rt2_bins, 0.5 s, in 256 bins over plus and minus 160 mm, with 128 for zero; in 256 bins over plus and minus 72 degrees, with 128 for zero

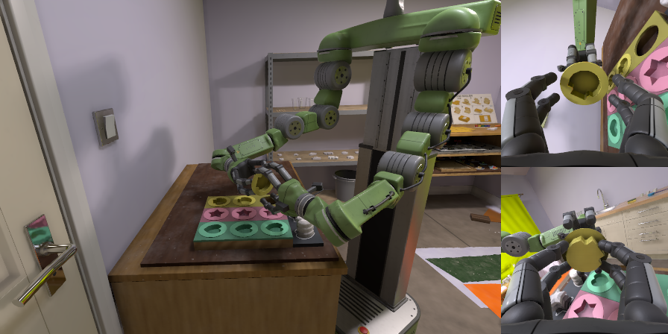R 573 -21 173, 0 100 0, 94 0 -34, 42, tips 19 -30 146, 18 28 146, -18 31 146, -18 -30 146. L 574 13 173, 0 -100 0, -19 0 -98, 83, tips 18 49 147, 18 -49 147, -18 -49 147, -18 49 147. Base. Camera 965 554 456, -50 -80 -33, -84 54 -3

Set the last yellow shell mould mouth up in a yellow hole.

0 128 128 128 128 128 128 200 128 128 128 128 128 128 128 128 128 128 128 128 128 121 129 128 128 128 88 128 128 128 128 128 128 128 128 128 128 128 128 128 128 128
